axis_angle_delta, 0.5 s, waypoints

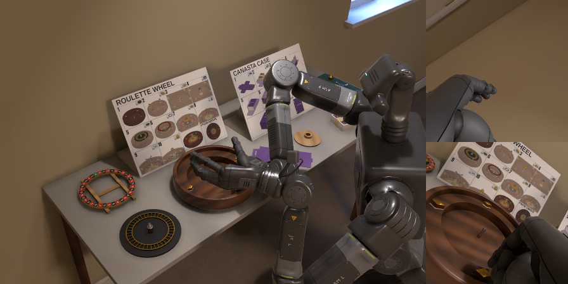R 453 -60 862, 30 -16 -94, 67 -67 33, 0, tips 21 44 80, 18 48 124, 6 44 75, -10 40 66, -22 38 60. L 487 199 1193, 69 -71 14, -72 -70 3, 96, tips 15 12 123, 21 -106 124, 4 -106 125, -13 -107 122, -28 -104 102. Base. Camera 326 994 1824, 16 -78 -60, -98 -21 1

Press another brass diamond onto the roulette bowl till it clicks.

right position: -0.1 0.4 0.1; rotation: -0.06 0.06 1.00 1.0; thumb: 0.0 0.0 0.0; index: 0.0 0.0 0.0; middle: 0.0 -0.1 0.1; ring: 0.0 0.0 0.1; little: 0.0 0.0 0.0
left position: 0.0 -0.1 0.0; rotation: 0.04 -0.98 -0.21 0.1
base: 0.0 0.0 0.0
